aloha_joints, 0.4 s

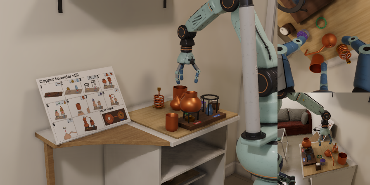R joints 7 17 99 2 56 -40, 466 -54 184, -1 1 -100, 85 53 -1, 93, tips 0 -55 146, 47 27 146, -47 27 147. Torso joints 256. Base. Camera -761 1359 640, 72 -64 -27, -66 -75 0
[0.121, 0.297, 1.726, 0.033, 0.981, -0.693, 0.66, 0.000, -0.055, 0.146, 0.047, 0.027, 0.146, -0.047, 0.027, 0.147, 0.256, 0.000, 0.000, 0.000]

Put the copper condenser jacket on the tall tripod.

[0.209, 0.514, 1.427, 0.041, 1.057, -0.781, 0.66, 0.000, -0.055, 0.146, 0.048, 0.028, 0.146, -0.047, 0.028, 0.147, 0.256, 0.000, 0.000, 0.000]
